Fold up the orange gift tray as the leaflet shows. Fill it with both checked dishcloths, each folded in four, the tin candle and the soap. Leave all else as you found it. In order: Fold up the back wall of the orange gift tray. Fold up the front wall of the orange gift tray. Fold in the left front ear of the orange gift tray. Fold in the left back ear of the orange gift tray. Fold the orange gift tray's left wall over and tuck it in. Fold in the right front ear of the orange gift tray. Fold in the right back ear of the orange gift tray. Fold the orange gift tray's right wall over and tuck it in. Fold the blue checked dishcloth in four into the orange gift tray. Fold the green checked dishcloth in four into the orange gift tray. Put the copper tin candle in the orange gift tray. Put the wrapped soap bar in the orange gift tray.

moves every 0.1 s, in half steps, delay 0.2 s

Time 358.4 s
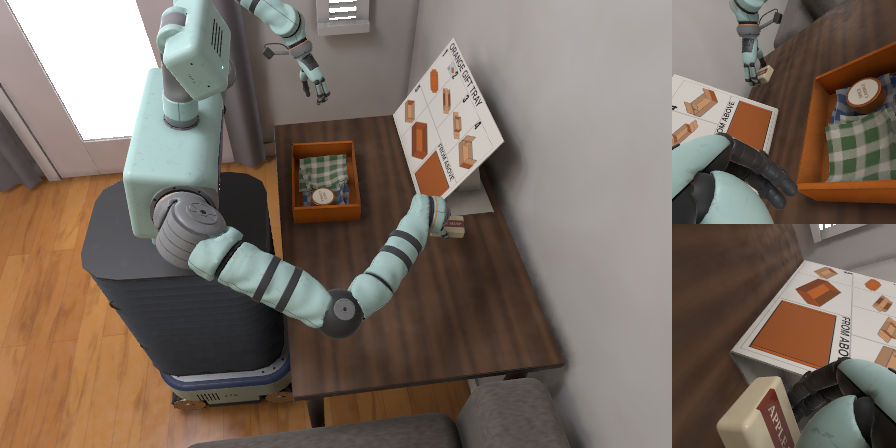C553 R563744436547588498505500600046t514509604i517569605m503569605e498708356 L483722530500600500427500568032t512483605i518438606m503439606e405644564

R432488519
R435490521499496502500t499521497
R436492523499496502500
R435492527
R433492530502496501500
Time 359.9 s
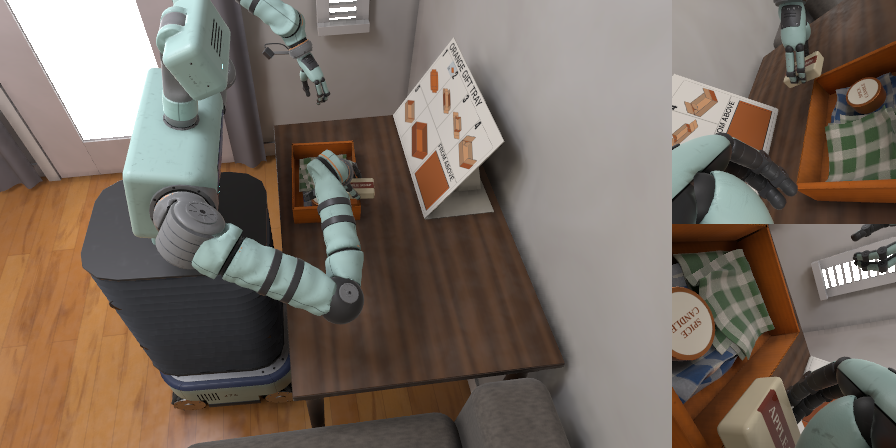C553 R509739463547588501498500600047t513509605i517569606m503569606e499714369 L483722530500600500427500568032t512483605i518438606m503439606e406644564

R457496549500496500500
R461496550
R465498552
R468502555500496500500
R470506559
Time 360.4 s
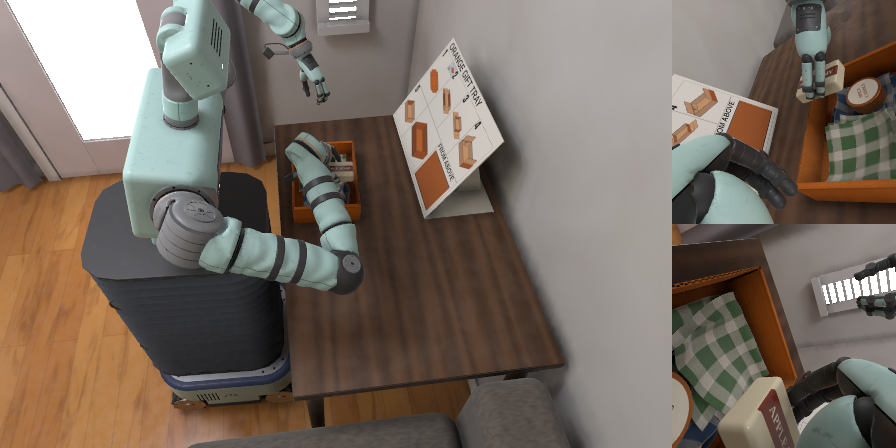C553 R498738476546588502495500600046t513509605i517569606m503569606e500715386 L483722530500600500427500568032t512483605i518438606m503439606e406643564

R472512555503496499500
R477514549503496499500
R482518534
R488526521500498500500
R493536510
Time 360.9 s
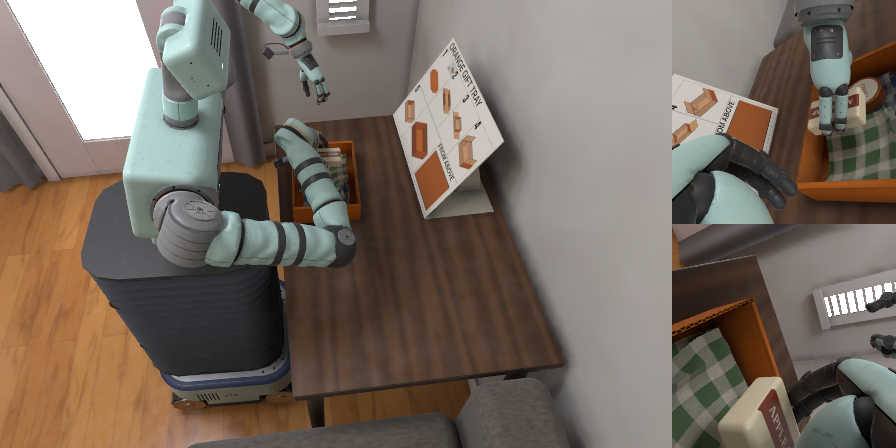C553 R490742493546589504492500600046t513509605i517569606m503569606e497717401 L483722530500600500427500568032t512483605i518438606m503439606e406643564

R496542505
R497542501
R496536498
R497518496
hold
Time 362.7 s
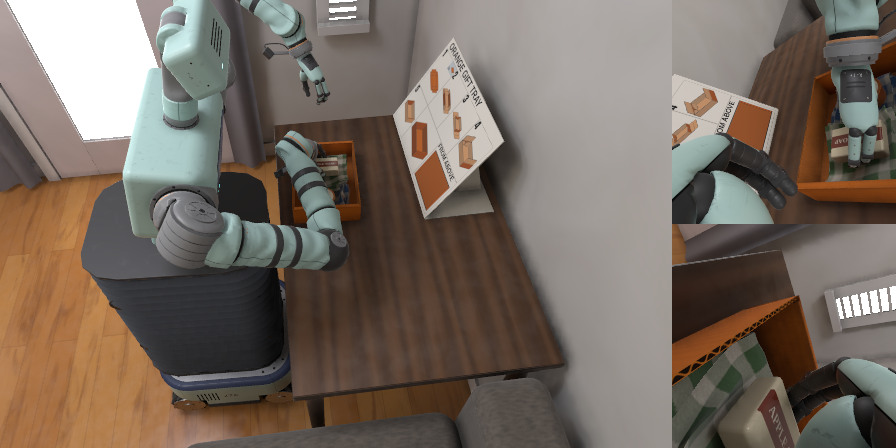C553 R488755497546589504491500600046t513509605i517569606m503569606e493723403 L483722530500600500427500568032t512483605i518438606m503439606e406643564

R497508496
R499506497
R499506497
R498504499
R498502499
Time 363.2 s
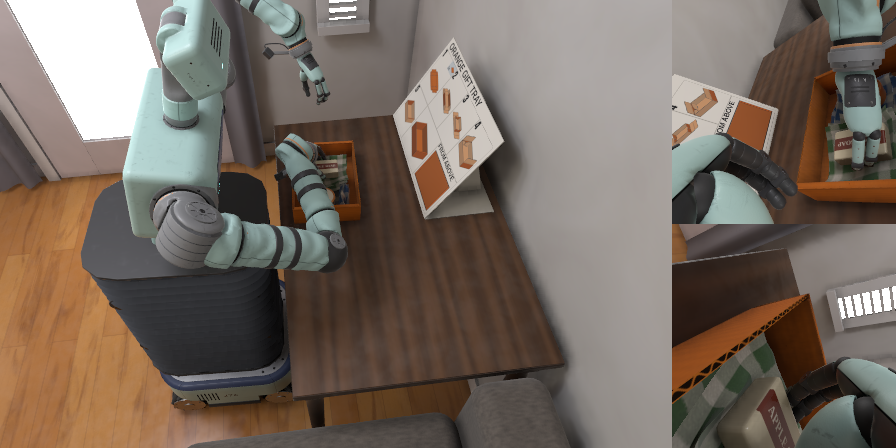C553 R488758497546589504491500600046t513509605i517569606m503569606e492724402 L483722530500600500427500568032t512483605i518438606m503439606e406643564

R498502499
R499502497
R499502497
R499502497
R497502496
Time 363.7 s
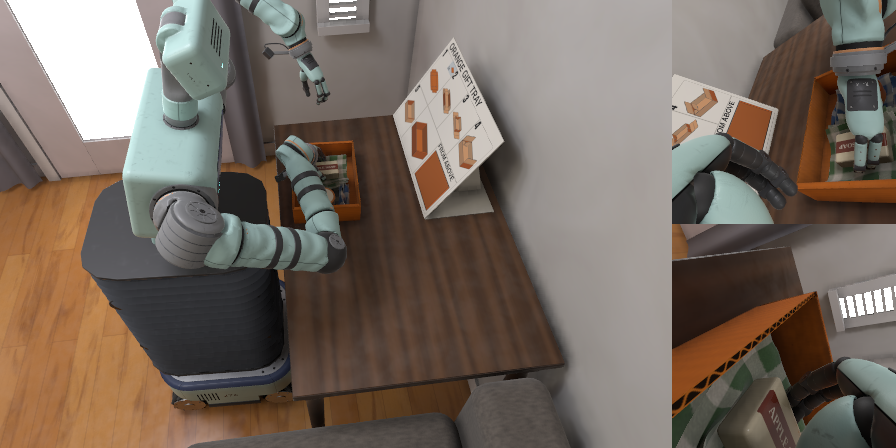C553 R488760497546589504491500600046t512509604i517568606m503569606e492725402 L483722530500600500427500568032t512483605i518438606m503439606e406643564

R499502497
Rt504520497i500488499m500490498
R499496497
hold
Rt505520497i500488498
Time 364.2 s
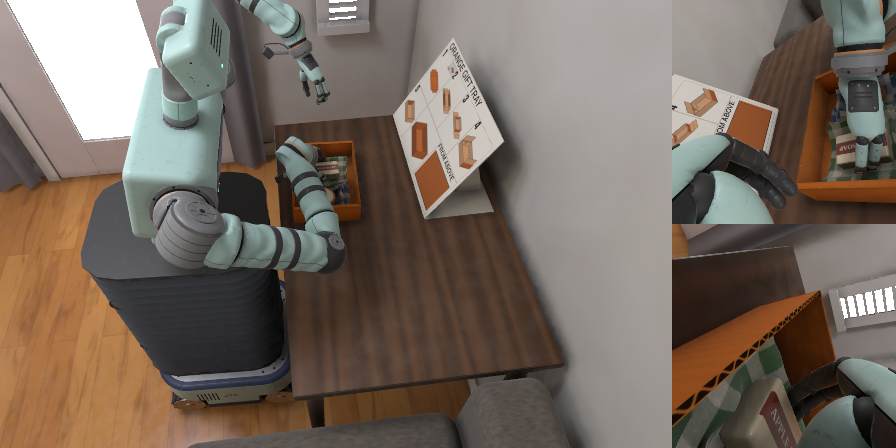C553 R488760497546589504491500600046t510510604i518569606m503569606e492725402 L483722530500600500427500568032t512483605i518438606m503439606e406644564

hold
hold
hold
hold
Rt502510499i500494500m500495499
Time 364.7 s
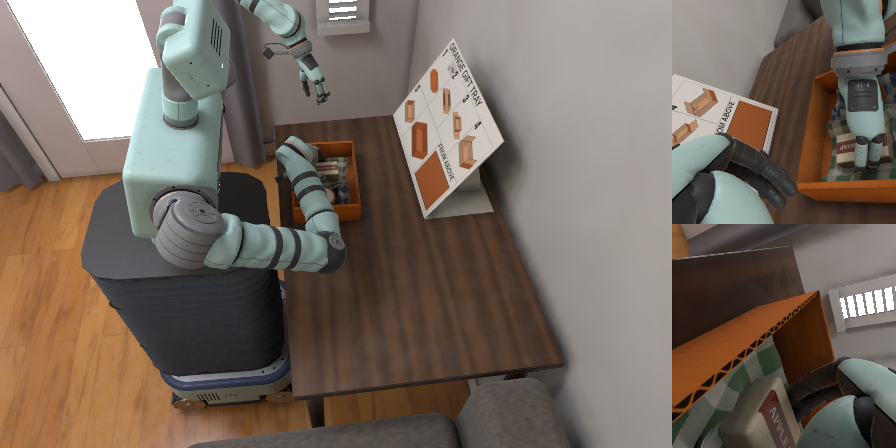C553 R488760497546589504491500600046t512510604i518568605m503569606e492725402 L483722530500600500427500568032t512483605i518438606m503439606e406644564

Rt499500500i500499500m500500501
Rt500499500i500501500m500501500
Rt500498500i500502500m500502500
Rt501498500i500502500m500502499
Rt501498500i500503500m500503500
Rt500495500i500505500m500505500
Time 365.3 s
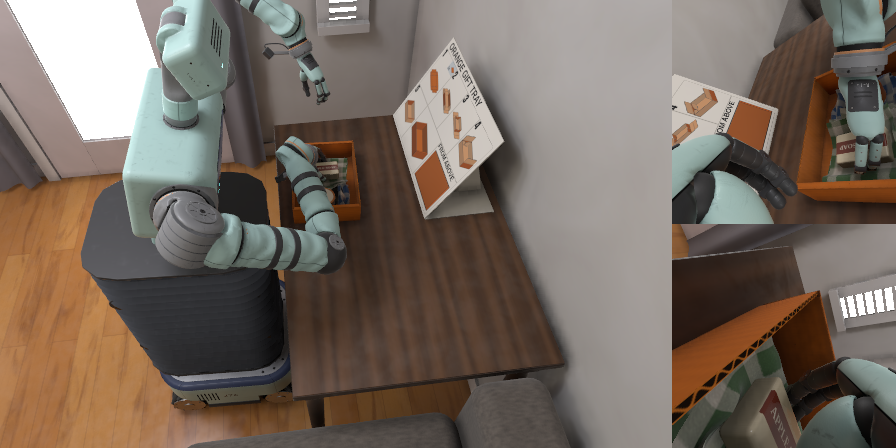C553 R488760497546589504491500600050t512507604i518570605m503571606e492725402 L483722530500600500427500568032t512483605i518438606m503439606e406644564

Rt500496500m500504500
hold
hold
hold
R498494499
R498490499
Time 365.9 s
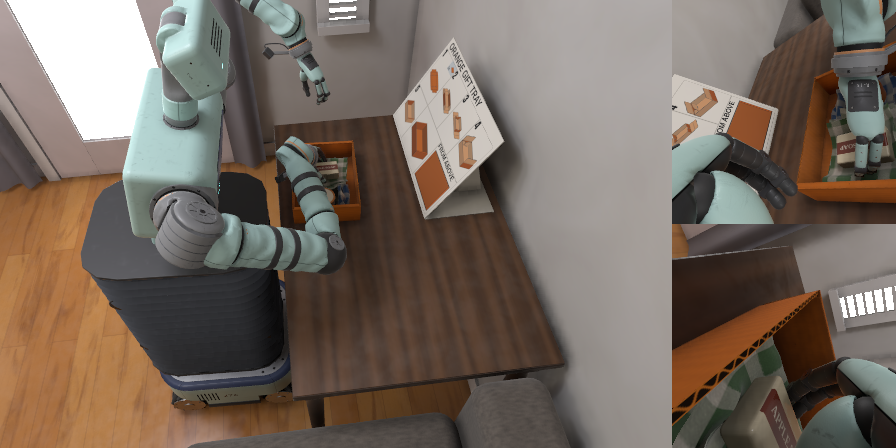C553 R488760497546589504491500600060t512503604i518575605m503576606e492725402 L483722530500600500427500568032t512483605i518438606m503439606e406643564

R498486499
R497478496
R497470496
R500460496
R500452496
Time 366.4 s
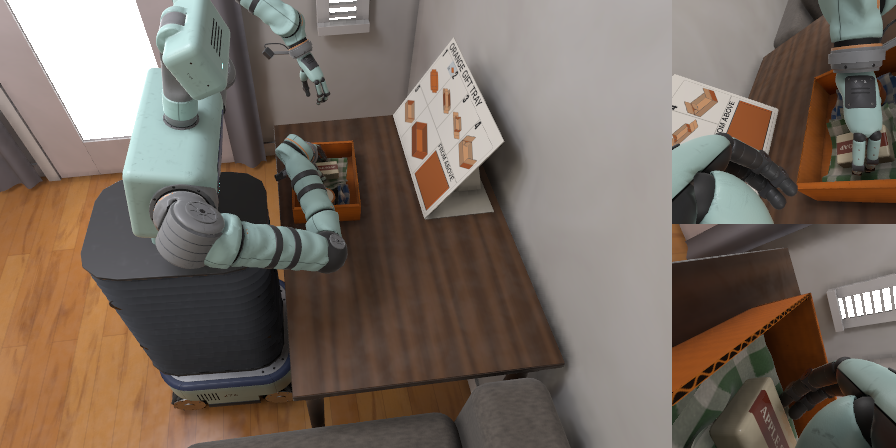C553 R488757497546589504491500600060t512503604i518576605m503576606e492724402 L483722530500600500427500568032t512483605i518438606m503439606e406644564

R499448493
R498446490
R500450485502502501500
R504454478500506504500
R505458465500510509500
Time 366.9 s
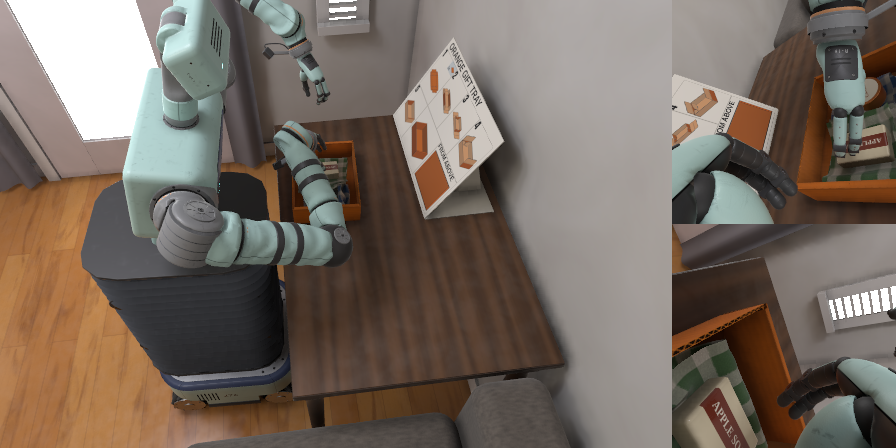C553 R488745496546589504491500600061t512503604i518576605m503576606e495719403 L483722530500600500427500568032t512483605i518438606m503439606e406644564

R509462451499512511500
R512464437499512513500
R515468425499514513500
R516472419500514513500
R516478419500514513500
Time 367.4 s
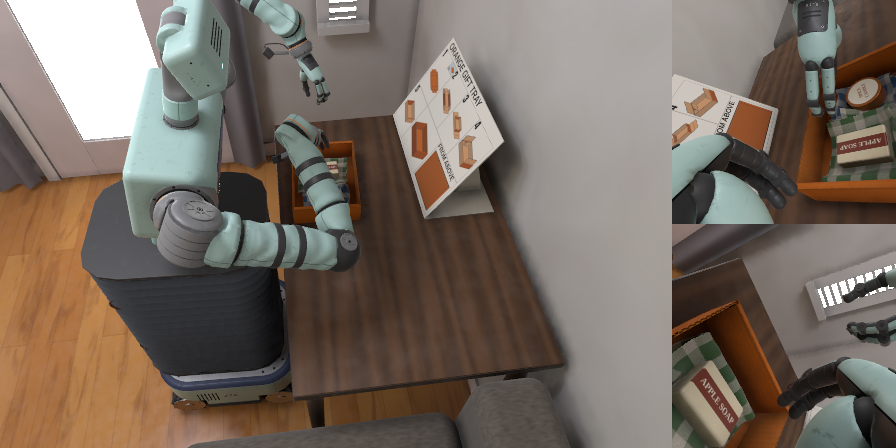C553 R490736487540592501499499600061t512503604i518576605m503576606e499715395 L483722530500600500427500568032t512483605i518438606m503439606e406644564

R516484424500516513500
R515486425501516516500
R515488425501516516500
R517490426502516514500
R516490428504516515500e480498424
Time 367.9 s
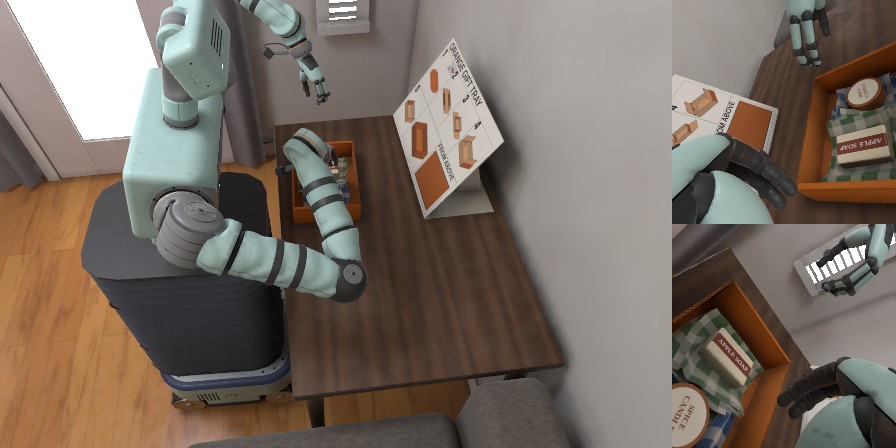C553 R495729464526596498514498599061t512503604i518576605m503576606e501712375 L483722530500600500427500568032t512483605i518438606m503439606e406644564

R515492430504514515500e475500426
R514494432502514514500e474494428
R513494433500514513500e472492432
R514494436501512512500
R513496440503512512500
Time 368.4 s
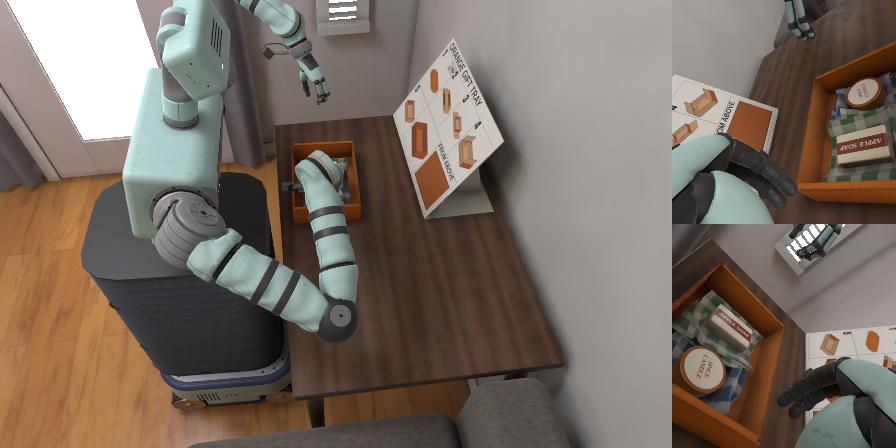C553 R499728444513599499528498596061t512503604i518576605m503576606e496711354 L483722530500600500427500568032t512483605i518438606m503439606e406644564

R512496446502512510500
R512496450502510510500
R508498464501506507500
R501498483
hold
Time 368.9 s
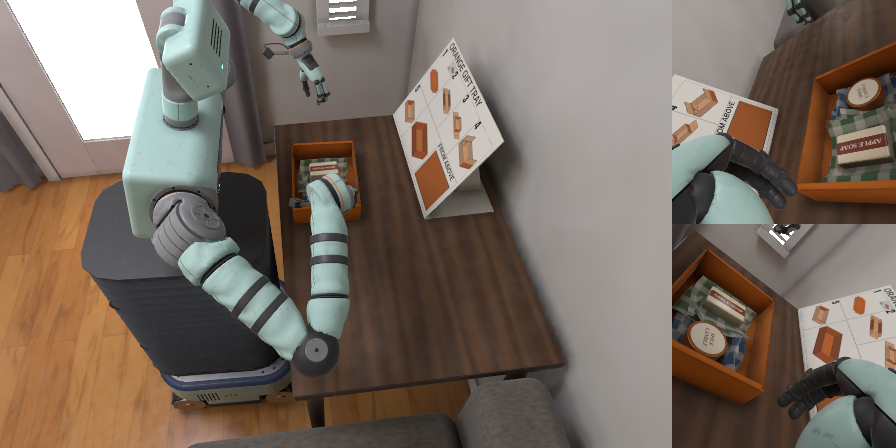C553 R503727429502600500538499592061t512503604i518576605m503576606e487708338 L483722530500600500427500568032t512483605i518438606m503439606e406644564

hold
hold
hold
R498492499e501490498 L496492498
R498480499e497458492 L496480498e497492505
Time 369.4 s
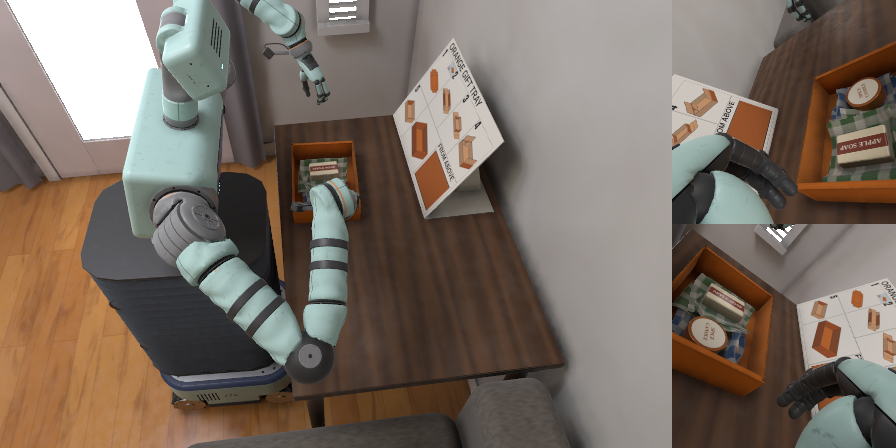C553 R503727427501600500539500592061t512503604i518576605m503576606e485707336 L483722530500600500427500568032t512483605i518438606m503439606e406644565

R496466498e493428488 L496464498501500498500e498480510
R496452498501502498500e490414489 L496452500e498468510
R496444498e491412491 L496444500e496464509
R496450498e491428496 L498450499e499468511
R499458497e489442499 L498460499e502470510
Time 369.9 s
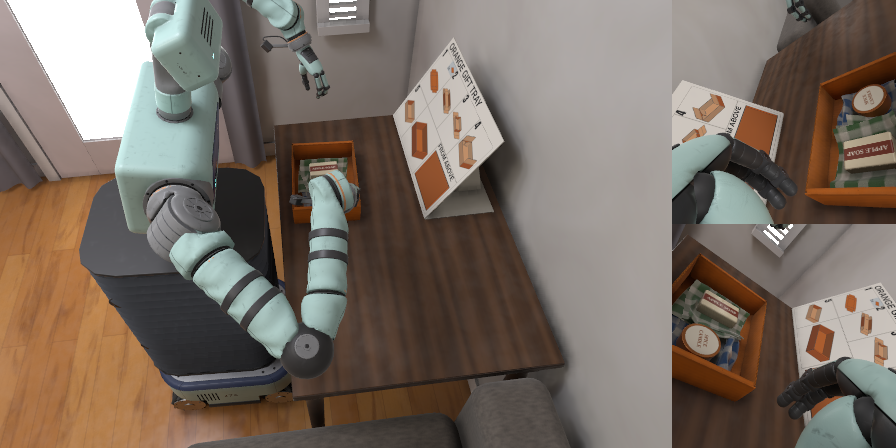C553 R503722427501600500539500592061t512503604i518576605m503576606e485693334 L483716530501600500427500568032t512483605i518438606m503439606e404639565

R500462500e489448499 L498462499e502470510
R500460500e489444499 L500458500e500468509
R498460499e489446499 L498458499e503468508
R496460498e491448500 L496460498e503470508
R499462497e491450500 L498462499e503472508
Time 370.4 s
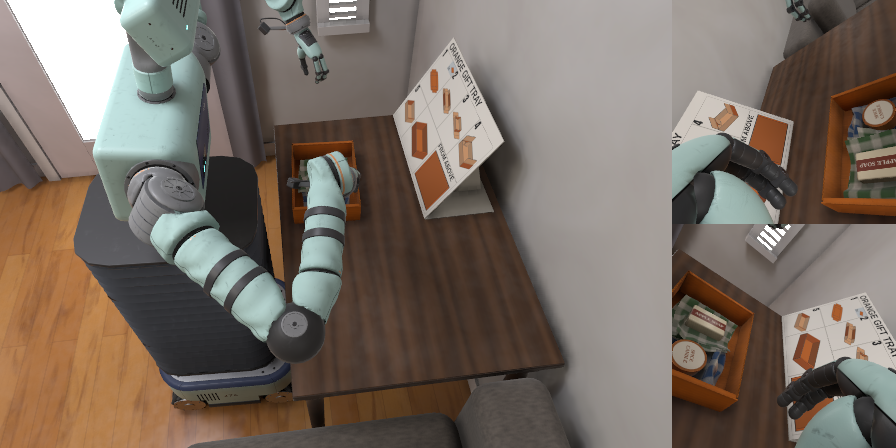C553 R503708427501600500540499592061t512503604i518576605m503576606e482675333 L483703530500600500427500568032t512483605i518438606m503439606e403630568

R501462498e493448501 L500462500e505472509
R500470500499500502500e492452503 L501468498e507472508
R498484499e493464501 L499482497500500500500e509480509
Re496484500 L498496499e505494504
R499498497 Le504502500
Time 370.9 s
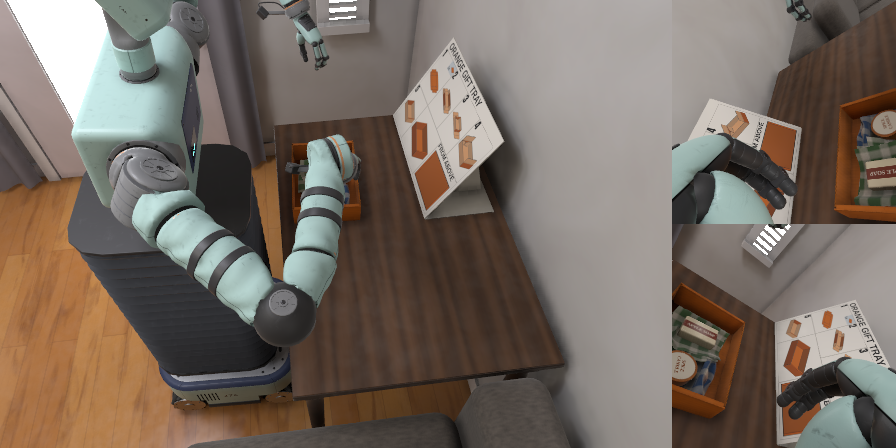C553 R503699427501600500540499592061t512503604i518576605m503576606e479661334 L483694530500600500427500568032t512483605i518438606m503439606e404621569

hold
L499492497500500500500
L496494498
hold
hold
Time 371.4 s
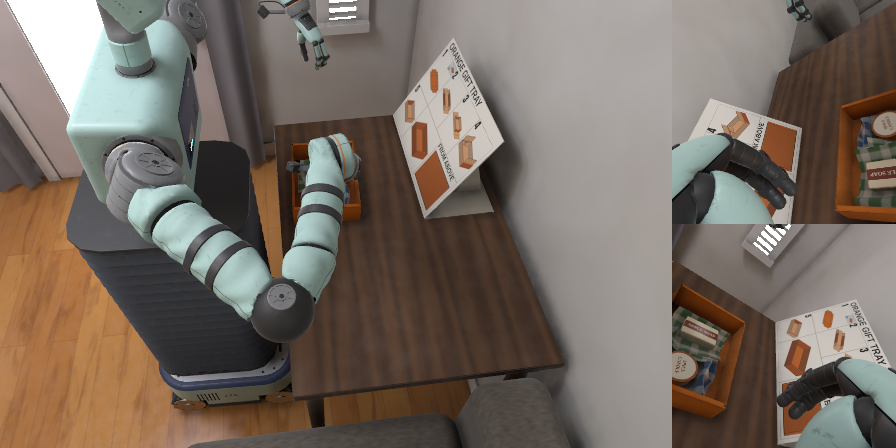C553 R503699427500600500540500592061t512503604i518576605m503576606e479659334 L483693530500600500427500568032t512483605i518438606m503439606e405621570

hold
hold
hold
hold
hold
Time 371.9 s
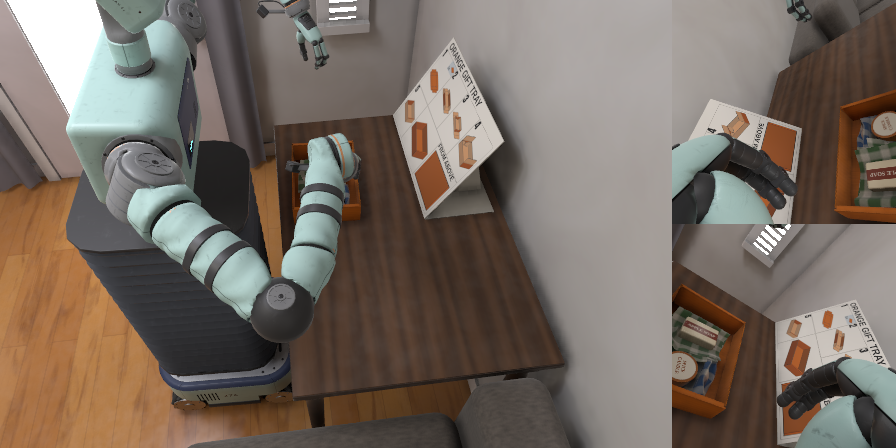C553 R503698427500600500540500592061t512503604i518576605m503576606e479659333 L483693530500600500427500568032t512483605i518438606m503439606e405620570

hold
hold
hold
hold
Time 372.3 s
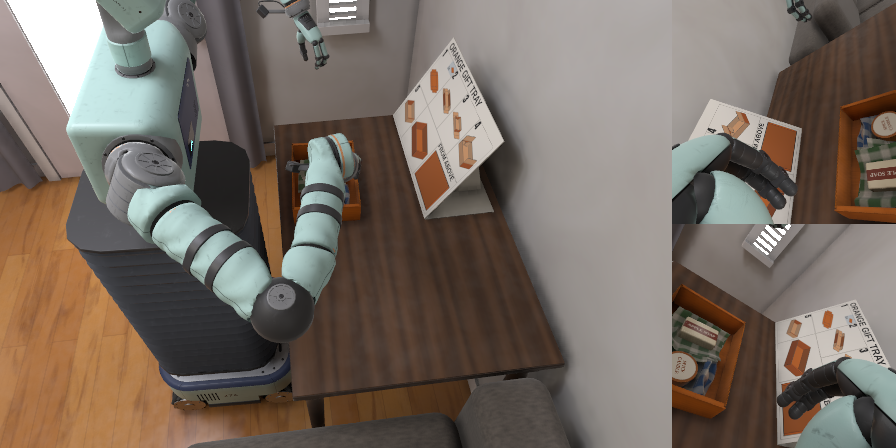C553 R503698427500600500540500592061t512503604i518576605m503576606e479659333 L483693530500600500427500568032t512483605i518438606m503439606e405620570

hold
hold
hold
hold
hold
hold
R498498499
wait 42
done
